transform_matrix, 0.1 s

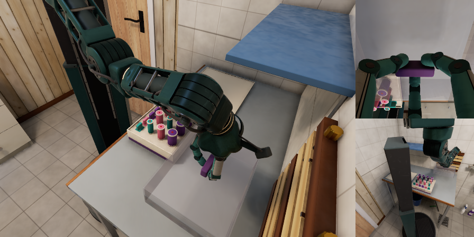R 482 398 1055, 0 0 -100, 35 -94 0, 23, tips 0 -20 153, 17 10 153, -17 10 152. Base. Camera 740 268 1468, -72 11 -68, 12 99 4
matrix: 0.935 0.353 -0.002 0.482 0.353 -0.935 -0.003 0.398 -0.002 0.002 -1.000 1.055; gripper: 0.023; thumb: 0.000 -0.020 0.153; index: 0.017 0.010 0.153; middle: -0.017 0.010 0.152
base: 0.000 0.000 0.000

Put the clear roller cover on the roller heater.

matrix: 0.935 0.353 -0.001 0.481 0.353 -0.935 -0.003 0.398 -0.002 0.002 -1.000 1.062; gripper: 0.008; thumb: 0.000 -0.015 0.151; index: 0.010 0.006 0.150; middle: -0.004 0.002 0.145
